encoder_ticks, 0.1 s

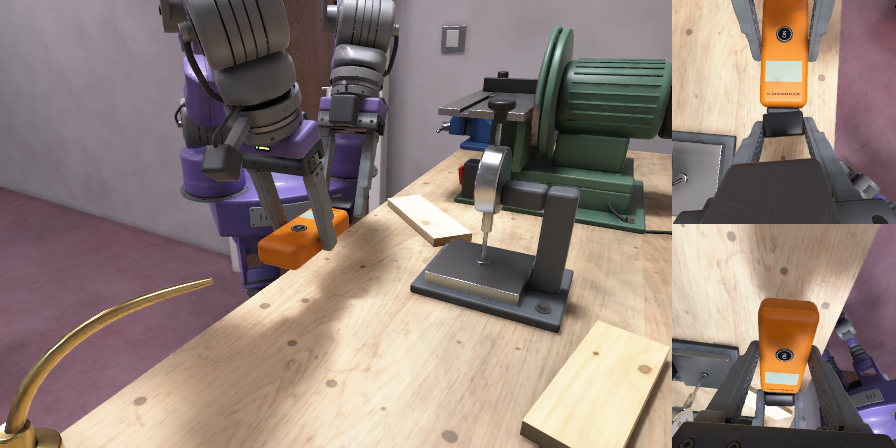R joints 3 47 85 15 98 -133, 609 -152 115, -21 26 -94, -77 -64 -1, 51. L joints -22 19 106 8 62 -25, 548 -83 117, 31 -28 -91, -69 -72 -1, 42. Torso joints 322. Camera 1059 -289 328, -86 33 -39, 37 93 -2
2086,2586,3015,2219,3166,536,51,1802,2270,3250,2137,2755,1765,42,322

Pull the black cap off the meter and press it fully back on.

2087,2589,3010,2221,3172,532,41,1806,2272,3255,2147,2744,1750,32,322
